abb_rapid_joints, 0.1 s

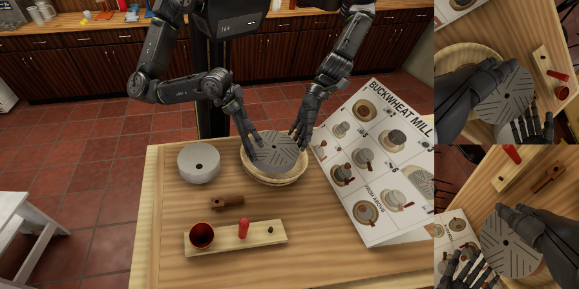R joints 13 40 -19 121 42 -68 138, 523 -158 212, 50 82 -29, 34 -49 -81, 41, tips 58 73 73, 28 122 80, 5 133 81, -20 126 75, -41 104 69. L joints 87 18 -108 83 108 -31 126, 549 -106 222, -10 -97 -23, -33 -19 93, 41, tips 58 -74 73, 29 -123 78, 5 -133 80, -19 -126 76, -41 -103 70. Torso joints 835. Base. Camera 838 -498 633, -60 33 -73, 50 86 -2
T_ROB_R: MoveAbsJ [12.5,40.2,-19.5,121.1,41.7,-67.7,137.9], vmax, fine, tool0;
T_ROB_R: g_MoveTo 41.4;
T_ROB_R: Set_thumb [58.2,73.1,73.0];
T_ROB_R: Set_index [28.5,121.6,79.8];
T_ROB_R: Set_middle [5.2,132.6,81.0];
T_ROB_R: Set_ring [-19.6,126.5,75.2];
T_ROB_R: Set_little [-41.4,104.2,68.5];
T_ROB_L: MoveAbsJ [87.0,18.4,-108.0,82.6,108.3,-31.2,125.8], vmax, fine, tool0;
T_ROB_L: g_MoveTo 41.5;
T_ROB_L: Set_thumb [57.9,-73.8,73.1];
T_ROB_L: Set_index [29.1,-122.7,77.9];
T_ROB_L: Set_middle [5.4,-133.1,80.3];
T_ROB_L: Set_ring [-19.2,-125.8,76.2];
T_ROB_L: Set_little [-41.4,-103.4,69.6];
Set_torso [834.7];
Set_base [0.0,0.0,0.0];

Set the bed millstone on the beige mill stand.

T_ROB_R: MoveAbsJ [11.4,39.2,-19.0,121.1,43.8,-63.8,136.8], vmax, fine, tool0;
T_ROB_R: g_MoveTo 26.3;
T_ROB_R: Set_thumb [58.0,73.3,72.9];
T_ROB_R: Set_index [28.6,123.5,76.6];
T_ROB_R: Set_middle [2.8,105.1,104.4];
T_ROB_R: Set_ring [-15.1,99.5,99.2];
T_ROB_R: Set_little [-41.5,104.5,68.6];
T_ROB_L: MoveAbsJ [84.6,18.4,-105.5,83.4,110.1,-29.0,123.9], vmax, fine, tool0;
T_ROB_L: g_MoveTo 26.8;
T_ROB_L: Set_thumb [58.1,-74.0,73.1];
T_ROB_L: Set_index [29.1,-122.6,78.1];
T_ROB_L: Set_middle [1.3,-105.9,104.2];
T_ROB_L: Set_ring [-12.8,-99.8,99.2];
T_ROB_L: Set_little [-41.2,-103.6,69.1];
Set_base [-18.3,-29.0,4.6];
